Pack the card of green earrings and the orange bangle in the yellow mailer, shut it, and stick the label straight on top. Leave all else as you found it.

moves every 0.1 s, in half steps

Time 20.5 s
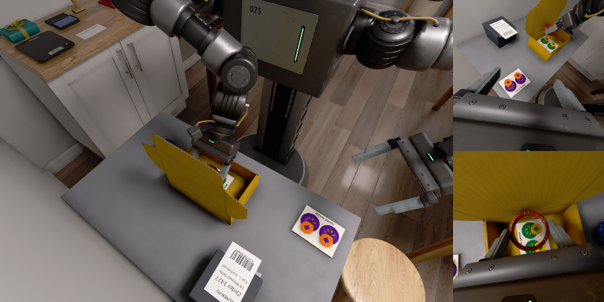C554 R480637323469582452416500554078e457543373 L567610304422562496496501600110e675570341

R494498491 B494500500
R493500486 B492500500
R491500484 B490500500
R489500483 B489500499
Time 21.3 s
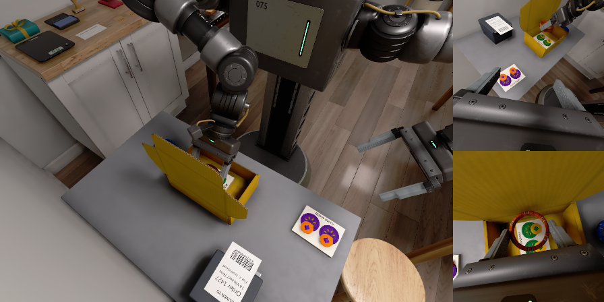C554 R480637323468582452416500555078e459545380 L572610311422562496496501600110e680570348

R483498474 B484500500
R483498474 B484500500
R481498474 B484500500
R481500472 B483500500
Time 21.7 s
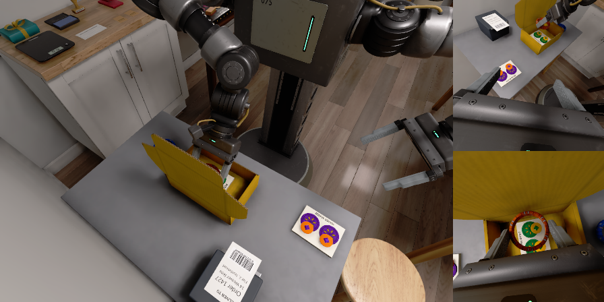C554 R480637323469582452416500554078e461547386 L576610318422562496496501600110e684570354

R481500472 B483500499
R481500472 B483500499
R481500472 B483500500
R479500471 B483500500
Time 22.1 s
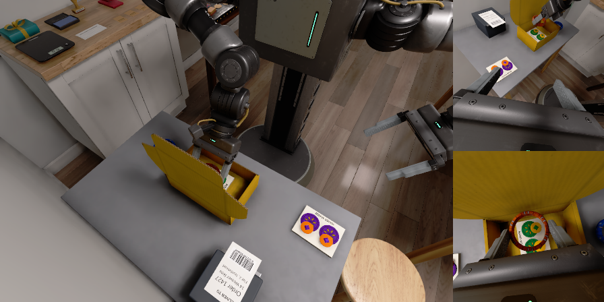C554 R481637324469582452416500554078e464549392 L580610323422562496496501600110e688570359

R479498471e500504498 B483500500
R483498474e502502498 B484500500
R483498474 B484500500
R483500474 B485500500
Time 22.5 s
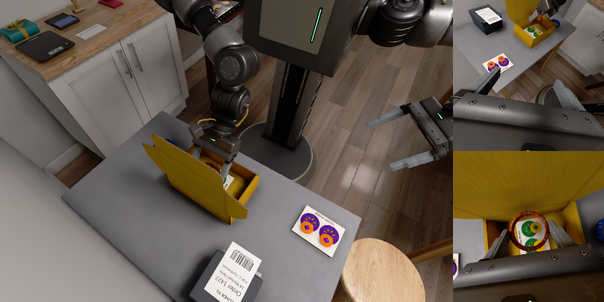C554 R481637324469582452416499554078e468550397 L584610329422562496496501600110e692570365

R483500474 B486500500
R486500479 B487500500
R486500481 B487500500
R488500481 B488500500
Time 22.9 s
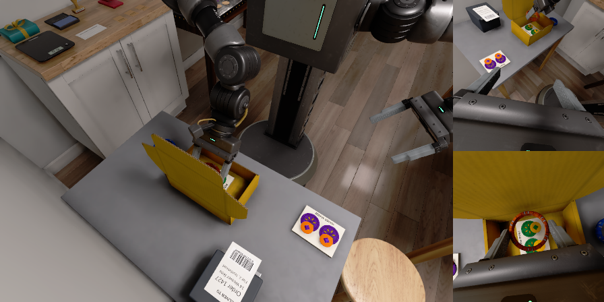C554 R481637324469582452416500554078e472551402 L587610334422562496496501600110e695570370

R489498483 B490500500
R491500486 B492500500
R490502488 B493500500
R492502490 B494500500
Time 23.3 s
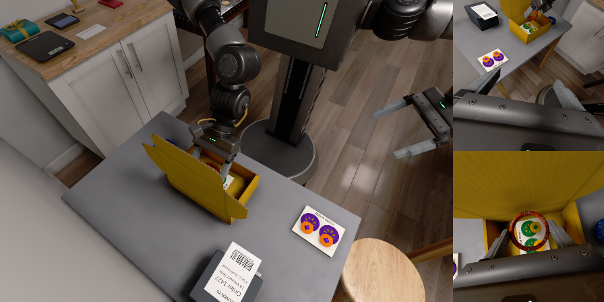C554 R480637324469582452416500554078e474553404 L589610337422562496496501600110e697570373

R495498493 B495500500
R497498495
B498500501
R498502498
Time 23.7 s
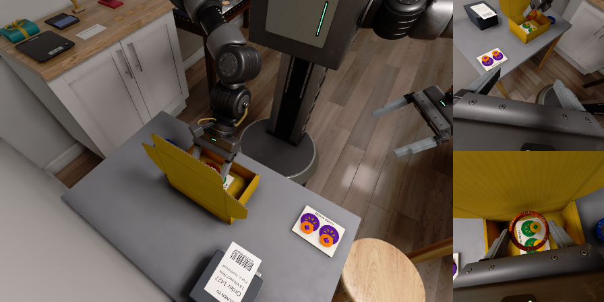C554 R481637324469582452416500554078e475553405 L590610338422562496496501600110e698570374

L500500500
hold
hold
hold
R499516496e495520497
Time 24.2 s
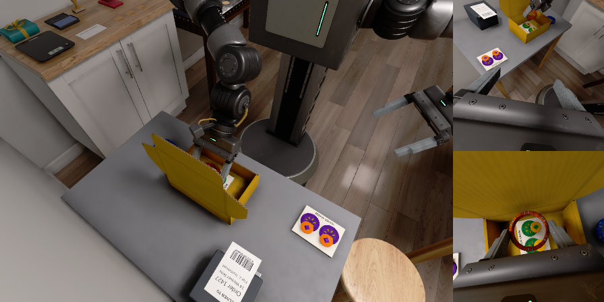C554 R481637324469582452416500554078e476553405 L590610338422562496496501600110e698570374

R497536493500498500500e487544493
R495560495e489554492
R496568497
R500558500
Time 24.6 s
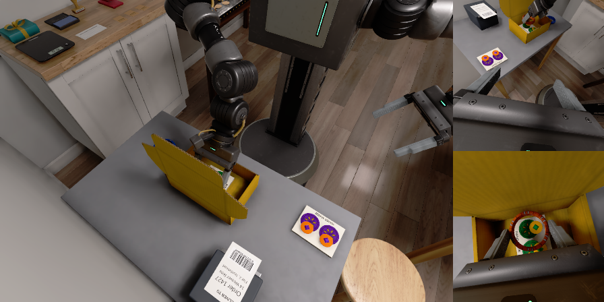C554 R480646323469582452416500554078e474562403 L590610338422562496496501600110e698570374

R502538500
R500516502
R500506502500500498516
hold
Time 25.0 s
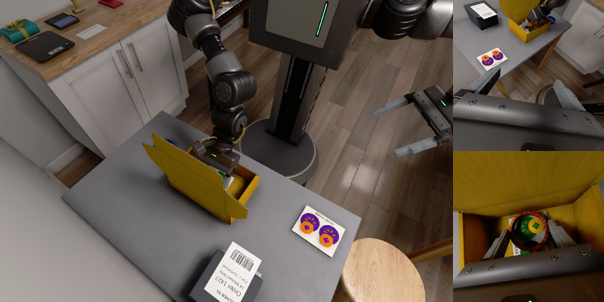C554 R480653323469582452416500554079e474566403 L590610338422562496496501600110e698570374

R500500500
hold
hold
hold
R500480500 L481500492500500500460
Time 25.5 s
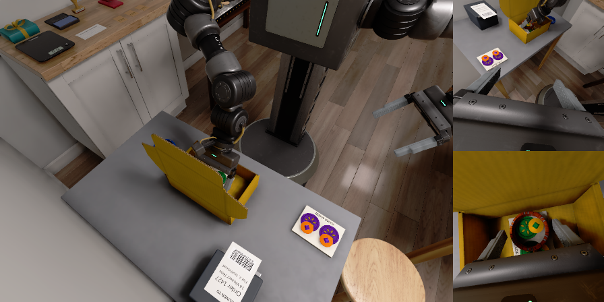C554 R480653323470582452416500554094e474566403 L590610338422562496496501600110e698570374

R499458504498498502460 L461504480500498500460
R494436517496490501460 L434510464500496500460
R486430536491480502460 L416514454500494500460
R476426554489472502500 L400516449500494500462
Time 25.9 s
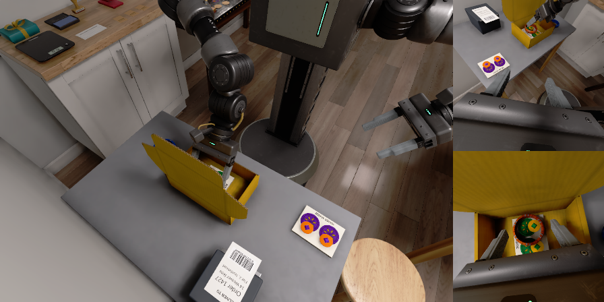C554 R480641326472580447412501548080e468557407 L578612331422562495494501600066e690576360

R469438569487468501462 L398518448500494500500
R460444575487466501500 L399520446500494500500
R454450576485466501500e389462602 L401522447500494500500
R441460569485466501500e389478612 L401522447500494500500e402530429
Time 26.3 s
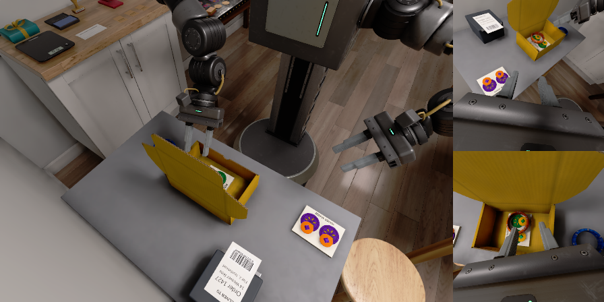C554 R473630341484574435404502527042e447547425 L558616321422562492491500600042e671585342

R431468559487464501500e389500620 L401520447500494500500
R416476542487464503500 L399522444500494500500
R410488522485464503500 L399522444500494500500
R410502491485466501500 L399522444498494500500
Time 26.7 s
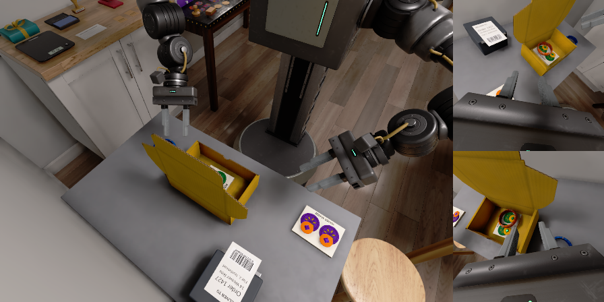C554 R460625349497569427400502506042e427550448 L540620312422562490488500599042e651590331

R419510467487468501500 L401522445498494500500
R441510457489472502500 L401520445500494500500
R467508461491480502500 L407516446500494500500
R486502477494490501500 L423510455500494502500
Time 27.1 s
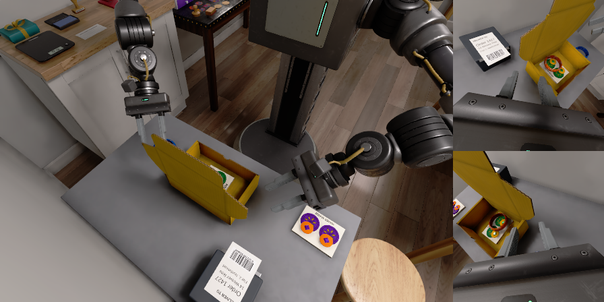C554 R445626344512563423401500485042e422559453 L520624302423562488484499599042e629593325

R496500491 L447506469
L473500484
hold
hold
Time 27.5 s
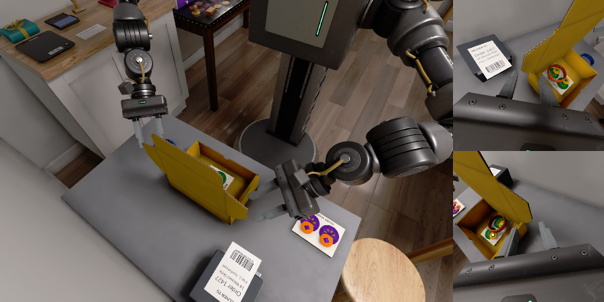C554 R444626342514561422402500482042e422560453 L510625297422562486482500598042e622594324

L502500498
hold
hold
Re503492496
R502502500
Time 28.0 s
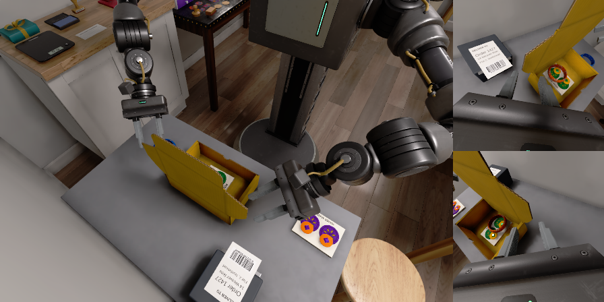C554 R444627342514561422402500482042e422560453 L510625297422561486482500598042e622594324

R502500500e501492496 Le502490500
Re499494496 L500502500e502488502
Re499490496 Le502486502
Re499492494 Le502488502
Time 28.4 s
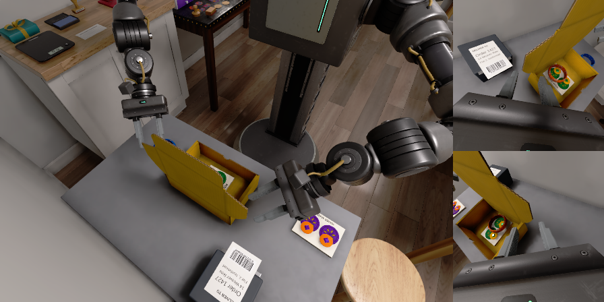C554 R444626342514561422402500482042e422558452 L510625297422561486482500598042e622591325

Re499490494 Le502488502
R500502500e499488494 Le501486504
Re500488492 Le501484504
Re500488492 Le501482504
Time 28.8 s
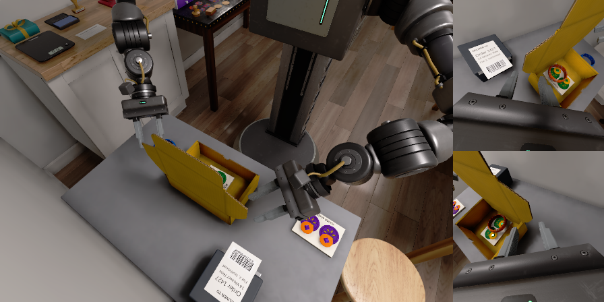C554 R444627342514561422402500482042e422556451 L510625297422561486482500598042e622588325

Re499488494 Le501482506
Re500486492 Le501480506
Re502486492 Le499478506
Re502486492 Le499478506
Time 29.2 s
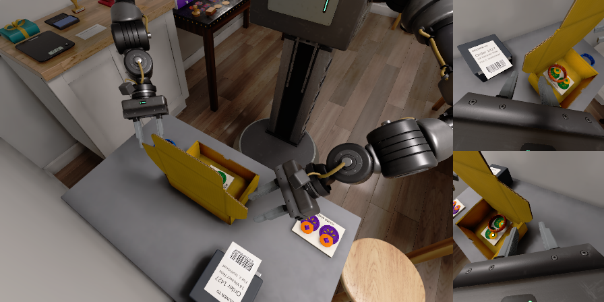C554 R444627342514561422402500482042e422553449 L510625297422561486482500598042e623584327

Re502488492 Le499480506
Re504488493 L500500500e498480508
Re504486493 Le496480507
Re504486493 Le496478507
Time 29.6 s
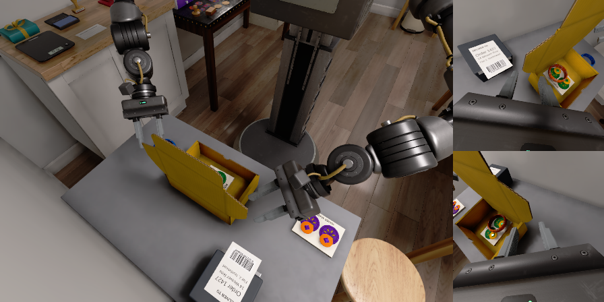C554 R444627342514561422402500482042e422550448 L510625296422561486482500598042e622580328

Re506488493 Le496478507
Re506488493 Le496478507
Re506486493 Le496478507
Re506488493 Le494478507
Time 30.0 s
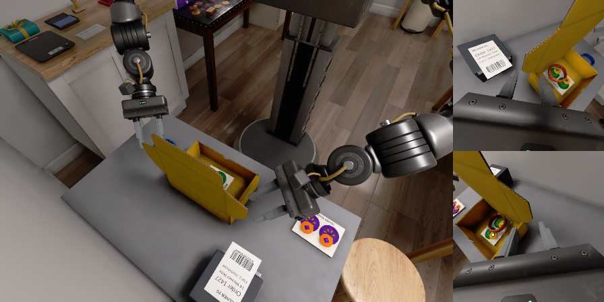C554 R444627342514561422402500482042e424547446 L510626297422561486482500598042e621576329

Re508488493 Le494478507
R502498500e508488493 Le494478509
Re508488493 L500498500e492478509
Re507490495 Le494482507
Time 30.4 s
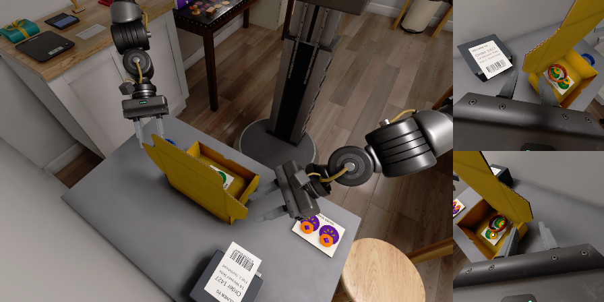C554 R444627342514561422402500482042e425545445 L510626297422561486482500598042e620571331

R500500502e505492495 Le495484505
Re505494497 Le497488504
L500498500
Re502496498 Le498494502
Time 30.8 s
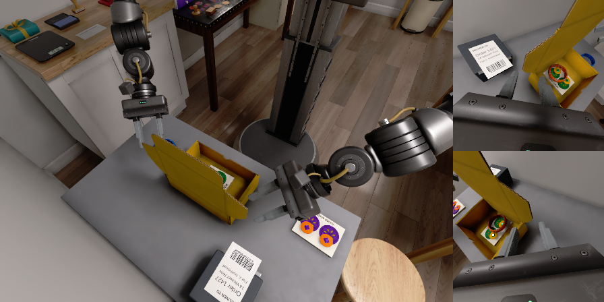C554 R444627342514561422402500482042e426544444 L510626297422561486482500598042e619569332

R500498500
hold
hold
hold
hold
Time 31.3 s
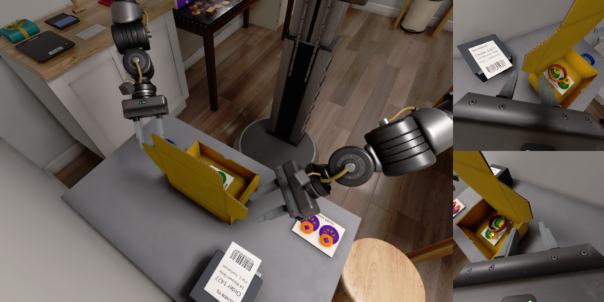C554 R444627342514561422402500482042e426543444 L510626297422561486482500598042e619568332

Re495516515
Re493534525
Re493544531
Re495548532
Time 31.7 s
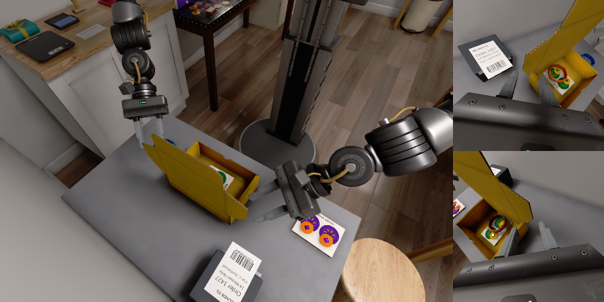C554 R444627342514561422402500482042e425549448 L510625297422561486482500598042e619568332

Re498548528
Re503550527
Re505548524
Re510550522
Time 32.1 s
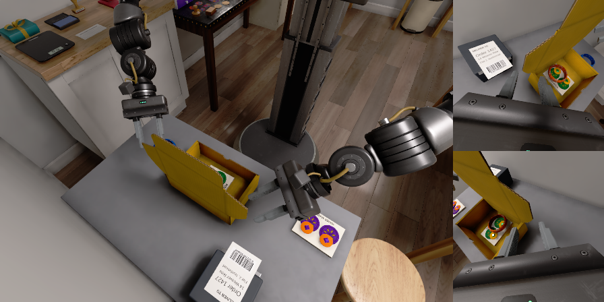C554 R444627342514561422402500482042e426558453 L510625297422561486482500598042e619568332

Re512552521
Re515550517
Re518550514
Re522550513
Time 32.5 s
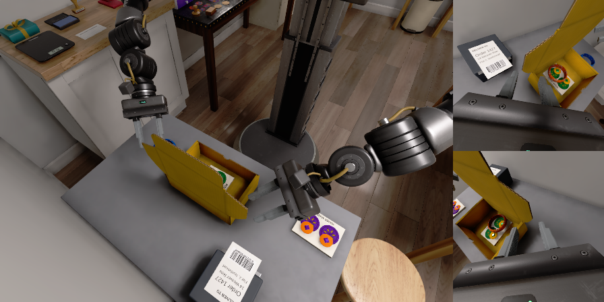C554 R444627342514561422402500482042e429569457 L510625297422561486482500598042e619568332

Re525550509
Re527548508
Re530548504
Re532548503
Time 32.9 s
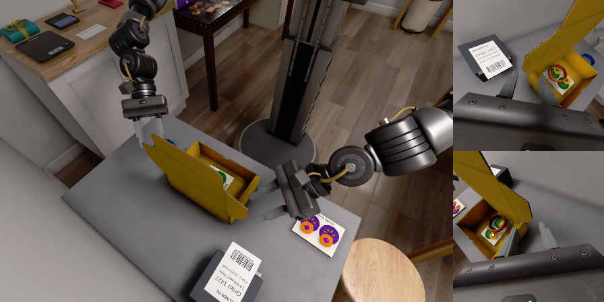C554 R444627342514561422402500482042e434578458 L510625297422561486482500598042e619568332

Re535548499
Re537546498
Re529532496
hold
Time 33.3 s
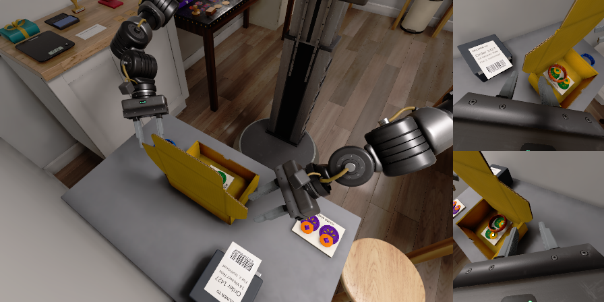C554 R444627342514561422402500482042e441587458 L510625297422561486482500598042e619568332

hold
hold
R507500487502498500500 L490500498500498498500
R512500474 L480498496
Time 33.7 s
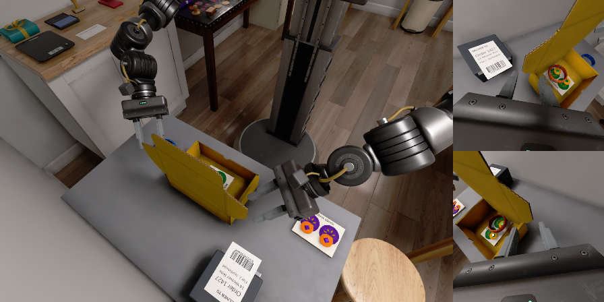C554 R445626340514562423402500482042e441587457 L509625297423562486482500598042e619568332

R512500460 L467498491
R509502459 L463502490
R509500465 L464500495
R509498475 L474498499
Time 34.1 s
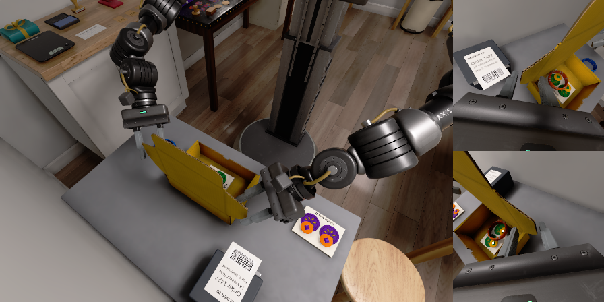C554 R447627333515562423402500481042e444585449 L502625295423562486481500598042e611568332

R510498490500502500500 L485498505498496500500
R510498500500506500500 L496500511500494500500
R511500506500512500500 L501500515500488500500
R512500511500518500500 L505498513500482500500
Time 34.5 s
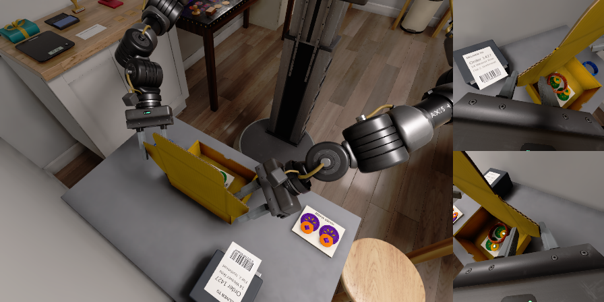C554 R449627333510562422401500487042e445586449 L501625297424562481476500597042e611569332

R514500513500524500500 L505500517500476500500
R518500514500528500500e526538524 L506500522500472500500
R522500511500532500500 L503498525500468502500
R527500510500536500492 L500500529500466502492
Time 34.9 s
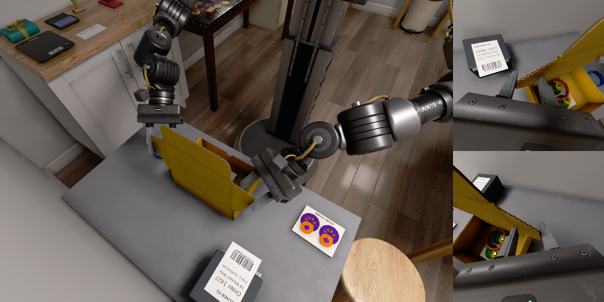C554 R451627335494562422400500508043e449593453 L503625301430562465456500590043e614573334

R529498506498536500500 L494500529500464502500
R530498502498536500483 L488498528500464500483
R529500498498536500500 L485500525500464500500
R523502499500538500489 L486502520500464500489
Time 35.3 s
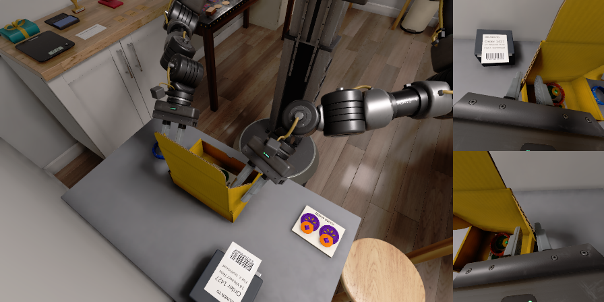C554 R456627336474562426406500533020e456598453 L501625305441562449435501576020e611578338

R519500496500536500500 L487500516500464500500
R518498493500536502484 L489500514500464500484
R511498494500534502500 L492500511500466500500
R509498496500530502500 L492500509500470500500
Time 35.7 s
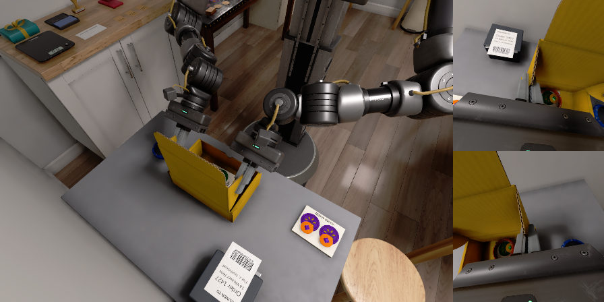C554 R459627336457562434417500555002e459596447 L500625307455562436418500558002e603582341

R505498497500518500500 L493500505500482500500
hold
hold
hold
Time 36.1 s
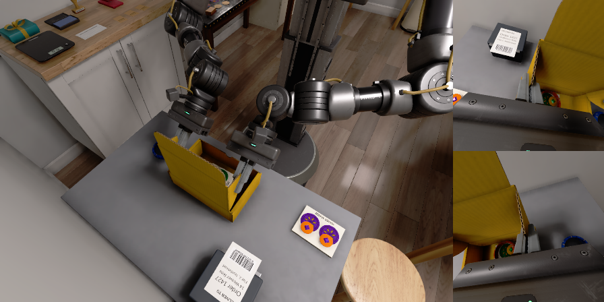C554 R459627335453562437420500560002e460595443 L500625308459562433415500553002e599583342

R504500501497498504507 L499502504498502502507
R507504504493498505500 L502506509
R511510508488498508500 L505512515495502503500
R514516513483498511500 L508518520495502503500
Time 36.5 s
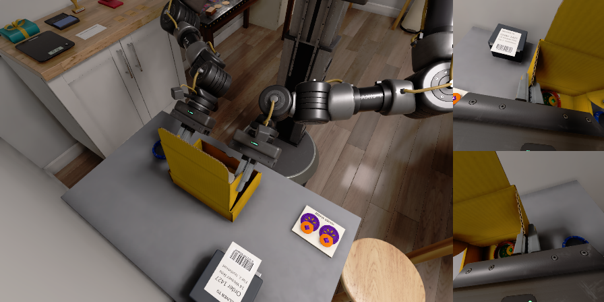C554 R460628337450556433420500560002e458593444 L501626309457558431415500553003e600581341

R515524515481498512500e489490496 L511526525493502503507
R515530517481498514507 L511532525493502503500
R515538517481498514500 L512538523491502502500
R511540515478498516500 L508542520491502502500
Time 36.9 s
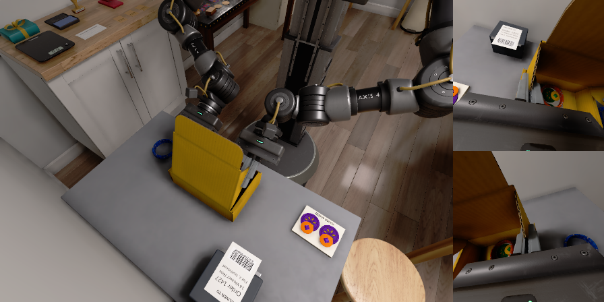C554 R463632341445539426420501560003e456591442 L504631314454552428415499553003e601578338

R510540510480496516500 L507542516491502502500
R507538508483496515500 L506540509492504500500
R501532504487494512500 L505532503494506499507
R497524504494492509500 L504524499495506497500
